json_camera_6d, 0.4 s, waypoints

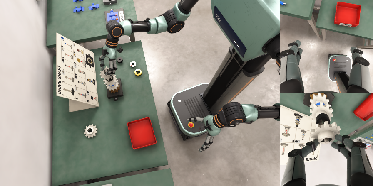R -185 -123 1052, -27 78 56, 70 56 -44, 35, tips 0 -27 145, 12 29 147, -12 21 145. L 271 199 931, -41 51 76, -34 -86 39, 126, tips 0 75 145, 12 -74 147, -12 -74 147. Base. Camera 1155, -7 -39 -92
{"right": {"position": [-0.185, -0.123, 1.052], "rotation": [0.660, -0.269, 0.701, 0.700, 0.559, -0.444], "gripper": 0.035, "thumb": [0.000, -0.027, 0.145], "index": [0.012, 0.029, 0.147], "middle": [-0.012, 0.021, 0.145]}, "left": {"position": [0.271, 0.199, 0.931], "rotation": [-0.849, 0.099, -0.519, -0.339, -0.856, 0.391], "gripper": 0.126, "thumb": [0.000, 0.075, 0.145], "index": [0.012, -0.074, 0.147], "middle": [-0.012, -0.074, 0.147]}, "base": [0.000, 0.000, 0.000]}

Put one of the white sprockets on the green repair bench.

{"right": {"position": [-0.193, -0.156, 1.011], "rotation": [0.674, -0.255, 0.693, 0.681, 0.578, -0.449], "gripper": 0.020, "thumb": [0.000, -0.018, 0.143], "index": [0.012, 0.020, 0.145], "middle": [-0.012, 0.020, 0.145]}, "left": {"position": [0.272, 0.199, 0.931], "rotation": [-0.849, 0.099, -0.520, -0.338, -0.856, 0.390], "gripper": 0.126, "thumb": [0.000, 0.075, 0.145], "index": [0.012, -0.074, 0.147], "middle": [-0.012, -0.074, 0.147]}, "base": [0.000, 0.000, 0.000]}
